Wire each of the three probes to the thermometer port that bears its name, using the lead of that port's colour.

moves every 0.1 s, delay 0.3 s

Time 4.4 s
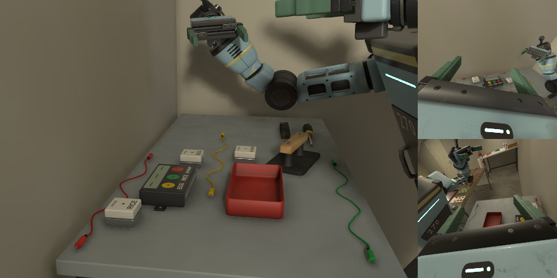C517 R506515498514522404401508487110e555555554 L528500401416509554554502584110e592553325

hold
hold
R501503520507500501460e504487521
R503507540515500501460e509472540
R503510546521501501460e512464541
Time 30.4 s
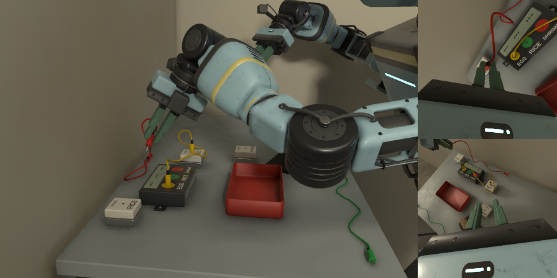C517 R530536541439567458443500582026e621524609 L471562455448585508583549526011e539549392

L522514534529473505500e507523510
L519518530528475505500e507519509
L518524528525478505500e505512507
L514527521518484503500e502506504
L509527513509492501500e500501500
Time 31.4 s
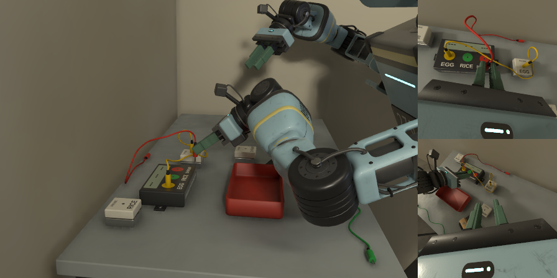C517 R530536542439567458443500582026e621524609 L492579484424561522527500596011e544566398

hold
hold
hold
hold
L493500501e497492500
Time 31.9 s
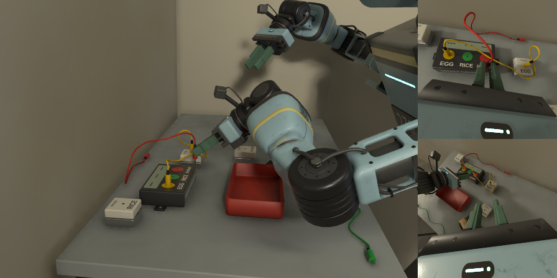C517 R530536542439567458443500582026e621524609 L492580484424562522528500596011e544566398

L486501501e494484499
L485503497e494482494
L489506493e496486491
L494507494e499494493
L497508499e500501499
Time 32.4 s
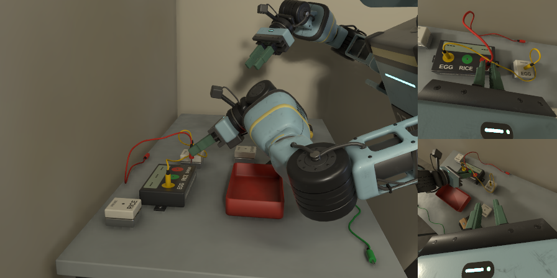C517 R530536541439567458443500582026e621524609 L489580484424562522528500596011e542563398

L494506504
L489502507
L489499507
L493500505
hold
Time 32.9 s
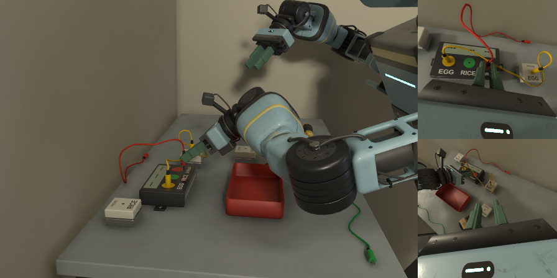C517 R530536541439567458443500582026e621524609 L485583483424562522528500596011e541560396

hold
L500503500
L500507500
hold
L500503500
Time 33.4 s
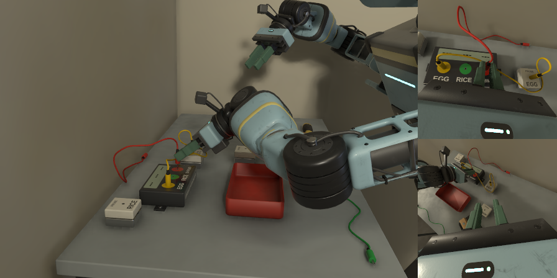C517 R530536541439567458443500582026e621524609 L481583485424562522528500596011e541559399

hold
hold
hold
hold
hold
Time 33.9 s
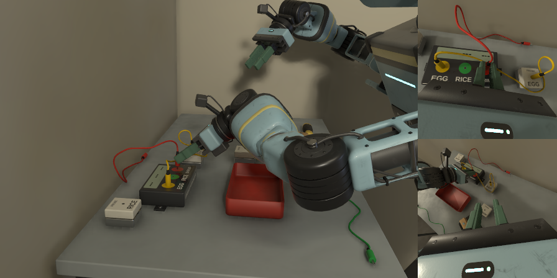C517 R530536541439567458443500582026e621524609 L481585486424561522528500596010e541560399

hold
L500508500
L500515500
L501517500
L501519500
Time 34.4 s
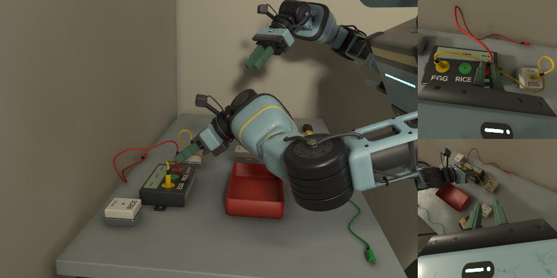C517 R530536541439567458443500582026e621524609 L481585486424561522528500596010e541560399

L501518500
L501514500
hold
hold
L501506500
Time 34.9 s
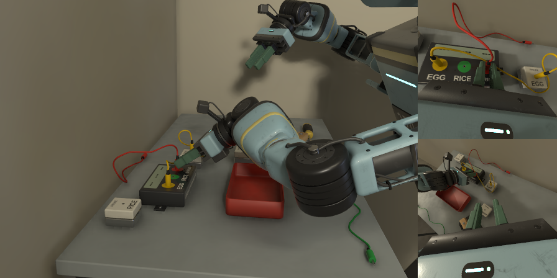C517 R530536541439567458443500582026e621524609 L481588486422559522527500596011e542562398

L501500500
L501498500
hold
L501498500
hold
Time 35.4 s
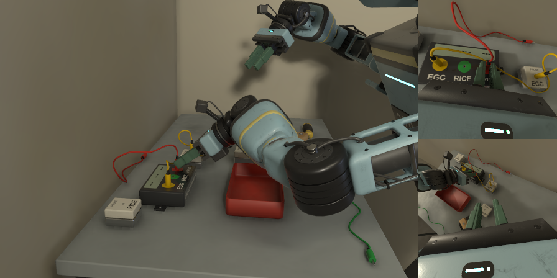C517 R530536542439567458443500582026e621524609 L481588486424561522528500596011e542562399

L501498500500500500515
hold
hold
hold
hold
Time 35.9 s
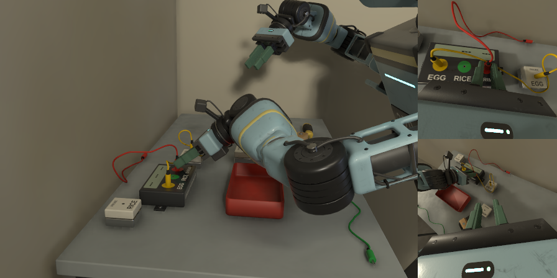C517 R530536542439567458443500582026e621524609 L481587486424561522528500596023e542561399

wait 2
R483512492500499500540 L514485496
R466524484500498500540e470490492 L528469492
R457530479500495500540 L530460486500504499500
R454531478501493500540 L528456481500509498500e498477470
R454534478501491499500 L526455474499513498500
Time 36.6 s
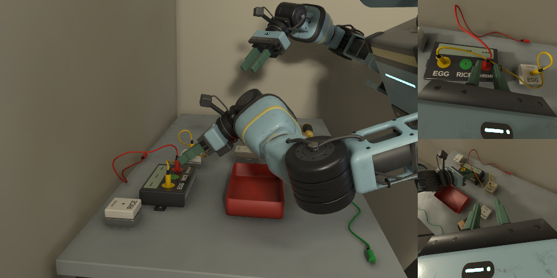C517 R525539539440567457442500581038e619524609 L486582484424561522528500596026e542561398

R454534478501490499500 L523456468499516498500
R454534478501489500500 L521462461499516498500
R454534479501488500500 L519465456499514498500
R455535480501488500500 L517470452499513498500
R456536481501487500500 L516473450499511498500
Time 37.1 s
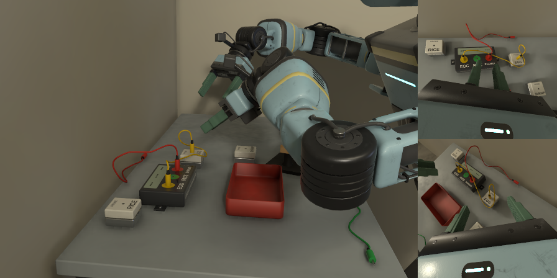C517 R500557529448569450430500571085e594521601 L500559470432564536547500588026e542550380

R460534483501487499500 L515478452500509499500
R464532486501487499500 L514482455500508499500
R467530489501489500500 L514484453500507499500
R471530491501492500500 L514484448500506499500e544487458
R477527493500495500500 L515485444499504499500e549486460
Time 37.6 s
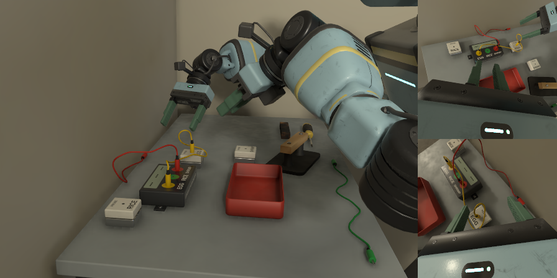C517 R476576519463571441415499553085e570532583 L508545444442566549565500576026e554543352

R483521496 L515485443500502500500
R489514500 L513488449500501500500
L511491456
L508494469
L503498486
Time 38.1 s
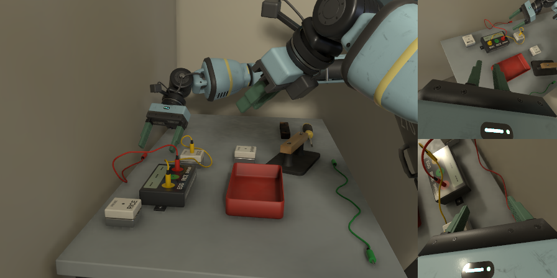C517 R463590516470572437410499543085e556542562 L516537415447567553570500571026e578537329

L500500498
hold
hold
R500500500
R499501500
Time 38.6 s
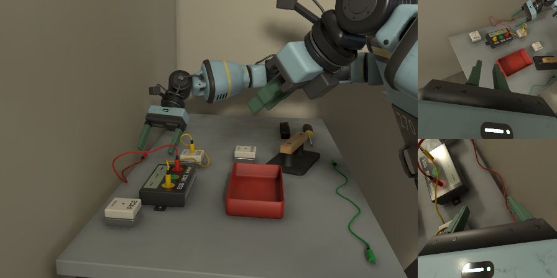C517 R462590516469572438410499543085e555543560 L518535404448567553571500571026e591534323

R496506501
R494511501
R495513501
R497513500
R499511500
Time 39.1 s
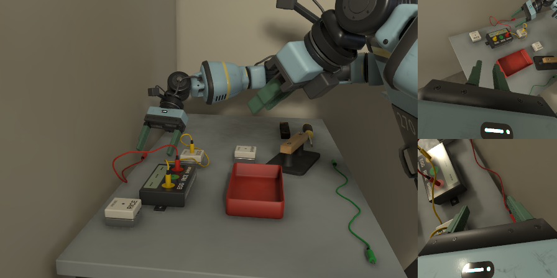C517 R461592517469572438410499543085e555544558 L518535404448567553571500571026e591534323

R499508500
R499505501
R500503500
hold
hold
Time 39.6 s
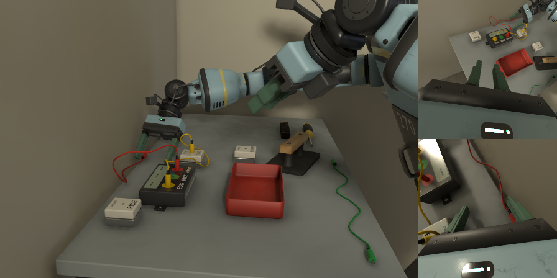C517 R460598517469572438410499543085e553547553 L518535404448567553571500571026e591534323

hold
R501500500500500500460
R501500500500500500460
R502500500500500500460
R502500500500500500460
R502500500500500500464
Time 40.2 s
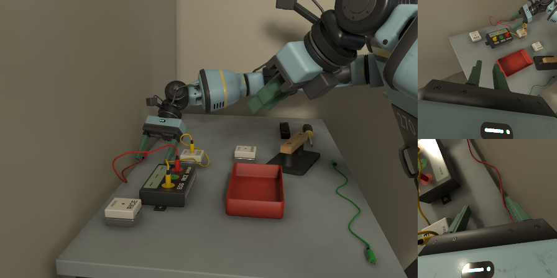C517 R460598517469572438410499543071e553547553 L518535404448567553571500571026e591534323

R503500500
R504500499
R504501500
hold
R501500500
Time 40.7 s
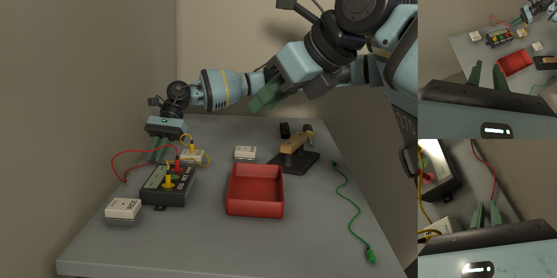C517 R461598517469572438410499543014e554547556 L518535404448567553571500571026e591534323

hold
hold
hold
hold
hold
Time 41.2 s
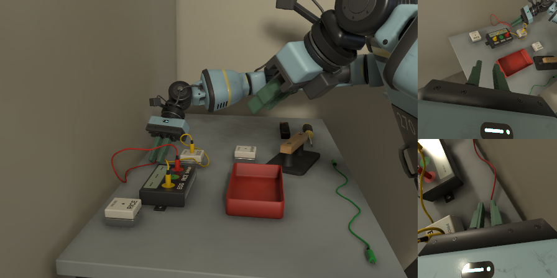C517 R462598517469572438410499543014e555547558 L518535404448567553571500571026e591534323

hold
R505490507500500500532
R509480514502499501500
R511476516510493502500
R510479512518487502500
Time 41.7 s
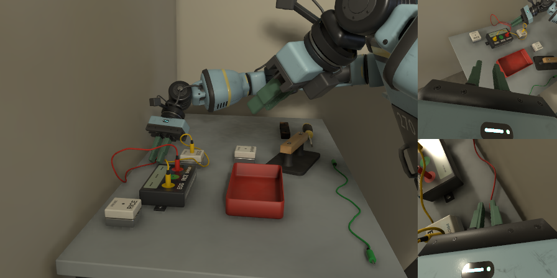C517 R463598517470572438410499543016e555547558 L518535404448567553571500571026e591534323

R507483508523484503500
R505487505525482503500
R504489505525482503500e493475483
R502491506525483504500e493476483
R501493505525483504500
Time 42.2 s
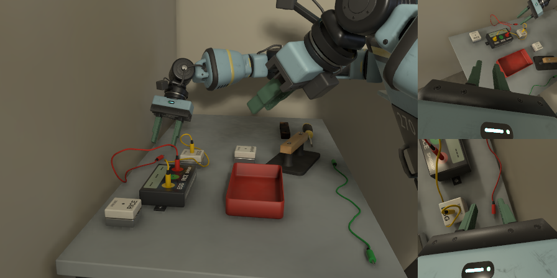C517 R468587523477586455404486522046e556537564 L518535404448567553571500571026e591534323

R500494504525482504500
R498496504525482503500
R497497504525483503500
R496500504525483504500
R495501504525483504500
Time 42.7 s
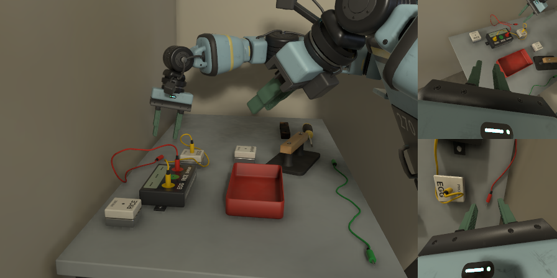C517 R468583526480598494404479480046e553525554 L518535404448567553571500571026e591534323

R493504504525483504500
R491507503524483503500
R489513502517488502500
R488517502509494502500
R493512502503498501500
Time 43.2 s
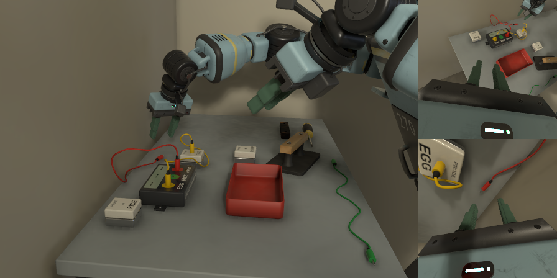C517 R466584528470590532418493443046e550521545 L518535404448567553571500571026e591534323

R498505501
R500500500500500500500
hold
R500501500500501500500
R501504499500506500500
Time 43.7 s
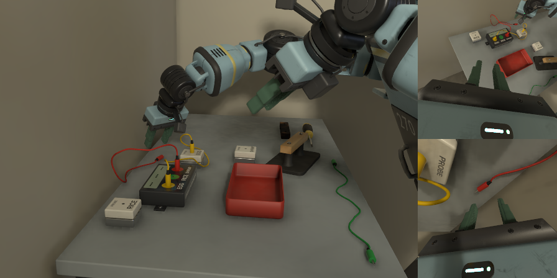C517 R462589529466585541423500436046e549525538 L518535404448567553571500571026e591534323

R503508498500510500500
R504511498500512500500
R503510498500513500500
R504510498500513500500 L500500500
R504511498500512500500
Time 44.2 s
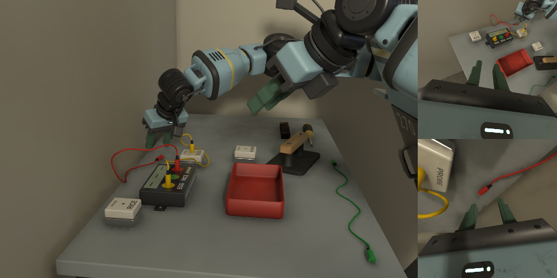C517 R463591529470585544417500444046e548528535 L518535404448567553571500571026e591534323

R502514499500507500500
R501515500
R500510501
hold
hold
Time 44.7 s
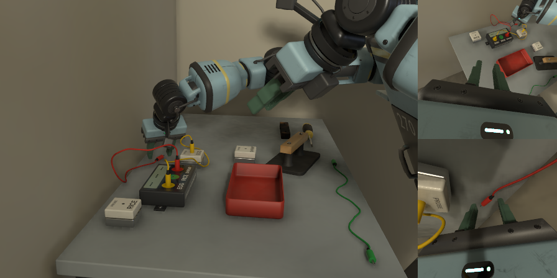C517 R464598528479585548408500460046e548536524 L518535404448567553571500571026e591534323

hold
R500502500501500500460
R500502500501500500460
R500502501500501500463
hold
hold
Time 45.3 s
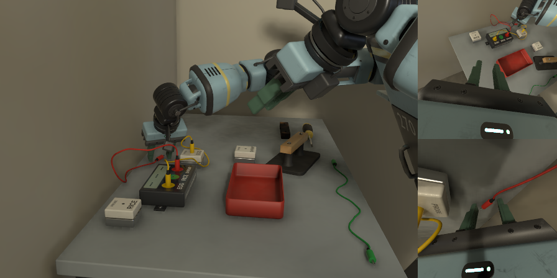C517 R464599528479585549408500460037e548538523 L518535404448567553571500571026e591534323

hold
R501499501
R504481501
R507459502499500500500
R515450503494501499500
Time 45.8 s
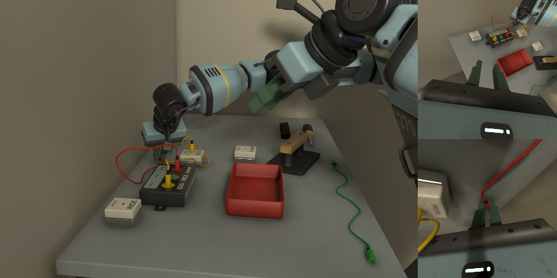C517 R464599528479585549408500461011e548538523 L518535404448567553571500571026e591534323

R523454504488504498500
R527463505482506498500e513462550
R529471505478507497500e517473553
R532477505475508497500e519484556
R534481505475508497500
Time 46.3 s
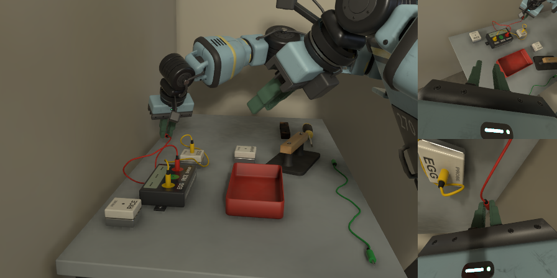C517 R470580529481589542407497463011e550520539 L518535404448567553571500571026e591534323

R535483506475508497500
R537489506475508496500
R537491506475508497500
R538494505474508497500
R538497505474508497500
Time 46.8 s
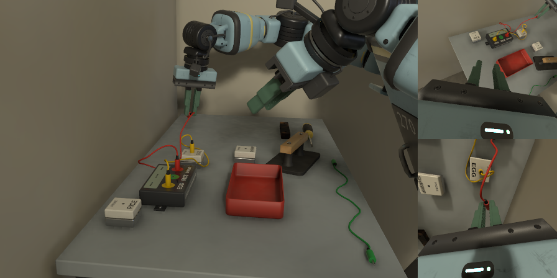C517 R488568531487599501403487481011e562512569 L518535404448567553571500571026e591534323

R538499505475508497500e543518542
R536503505475508497500
R534506504475508496500
R531509504474508496500
R528512504474508497500
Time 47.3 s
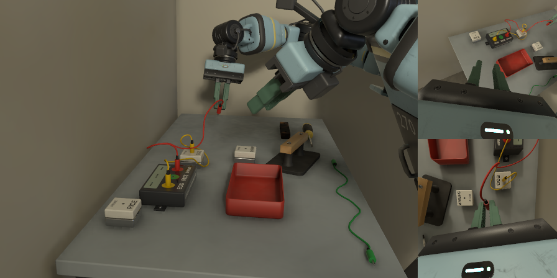C517 R509565533487590458401487502011e583519594 L518535404448567553571500571026e591534323

R526516504477507498500
R524520503480506498500
R517524502487504498500
R509523501495502499500
R504515500
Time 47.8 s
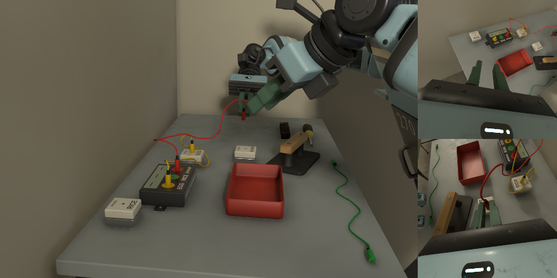C517 R526570535482562424402496521011e607532607 L518535404448567553571500571026e591534323

R501506500
hold
hold
hold
R494502489
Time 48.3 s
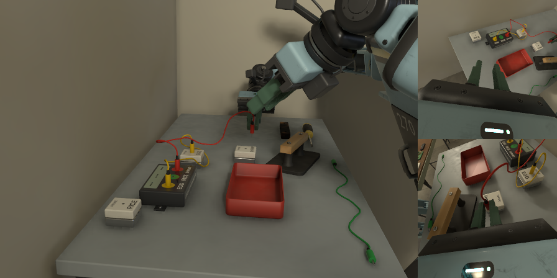C517 R531579536479553418403500525011e613536608 L518535404448567553571500571026e591534323

R489504479
R488507478e480500494
R491508484e485500495
R495507491e491501497
R499506497
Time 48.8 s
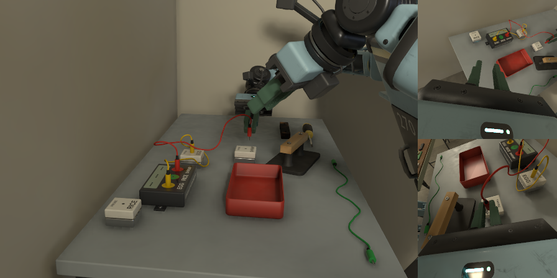C517 R528581530479553418403500524011e609537607 L518535404448567552571500571026e591534323

R500506500
R500507500
R500505500
R501503500500500500500
hold
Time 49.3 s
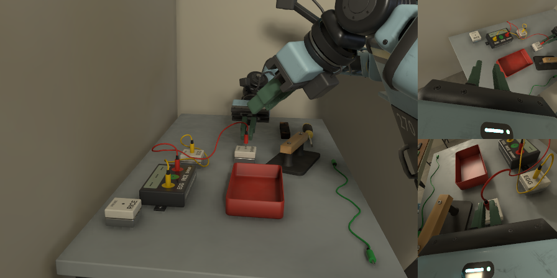C517 R526585527479553418403500525011e604537606 L518535404448567553571500571026e591534323

hold
R500509500
R500515500
R500520501
R501524502
R501522502
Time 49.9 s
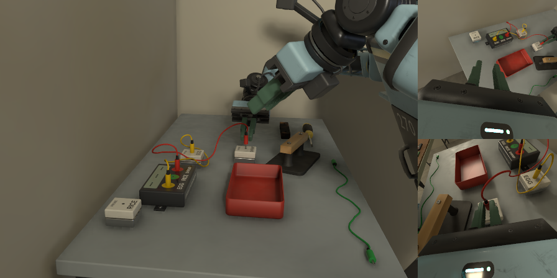C517 R526585527479552417403499525011e604538606 L518535404448567553571500571026e591534323

hold
hold
hold
R501505502
R501500502
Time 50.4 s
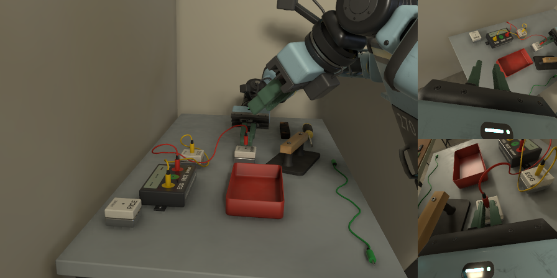C517 R526588526478551417403499525011e604540606 L518535404448567553571500571026e591534323

R501498502
hold
hold
hold
R497496505509499499500
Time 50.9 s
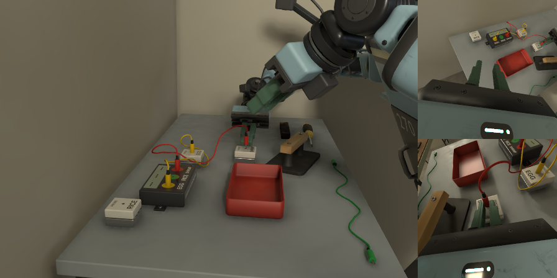C517 R526588527479553418403500525011e604539606 L518535404448567553571500571026e591534323

R495492511518498497500
R495493513524497497500e485477494
R494498514526497497500e482477492
R493500515526497497500e480479490
R493503516526497496500
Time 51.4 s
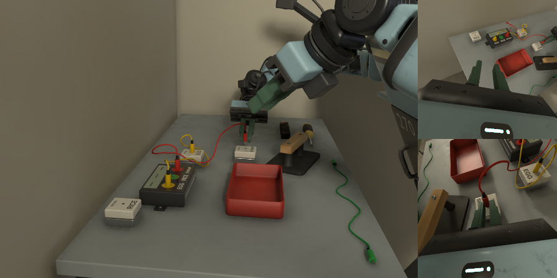C517 R525586529482564425403499523011e602536605 L518535404448567553571500571026e591534323

R492503517526497496500
R492504517526497497500
R492505516526497497500
R492506516526497497500
R492507516526497497500e474485477
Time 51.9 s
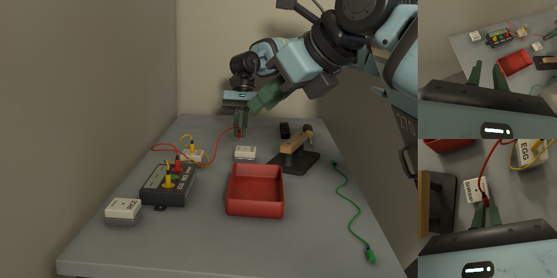C517 R522586537491593463401497516011e590525599 L518535404448567552571500571026e591534323

R492508515526498497500e474485473
R492509515526498497500
R493512514524497497500
R493517512515498498500
R495522510506499499500
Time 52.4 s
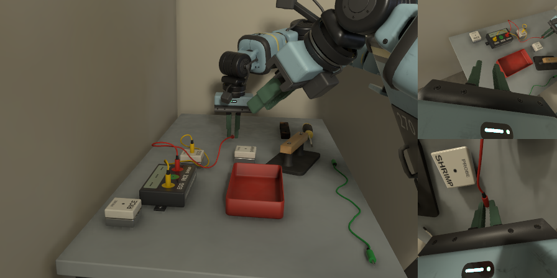C517 R518590546499599511401498510011e576517587 L518535404447567553571500571026e591534323

R498518506
R500510501500500500500
R500504499
hold
hold
